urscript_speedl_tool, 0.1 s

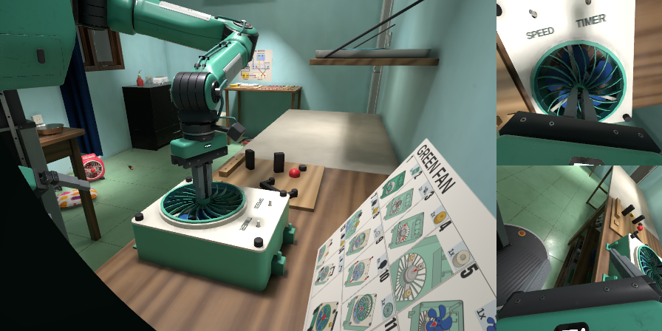R -399 290 523, 36 57 74, 79 -61 9, 110. L -99 272 533, 0 100 -1, -66 -1 -75, 8. Base. Camera 1153, 0 37 93, 100 1 0

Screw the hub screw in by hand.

speedl(in_tool([0.000, 0.000, 0.000, 0.00, 0.00, 0.00]), a=5) # right
rq_move(0) # right
speedl(in_tool([0.000, 0.000, 0.000, -0.04, -0.03, 2.00]), a=5) # left
rq_move(255) # left
set_base([0.000, 0.000, 0.00])
